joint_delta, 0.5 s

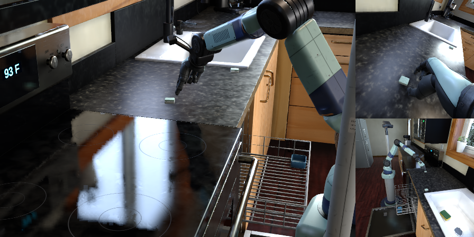R joints -106 34 -46 90 18 24 42, 232 624 971, -13 35 -93, 90 43 4, 28, tips 15 17 124, 15 76 125, 6 43 74, -10 41 66, -22 39 60. Camera -1157 -119 1469, 82 44 -36, 47 -88 1

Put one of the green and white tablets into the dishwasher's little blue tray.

R518542526490516471507490t500507500i500493500m500500499r500500500l501500499
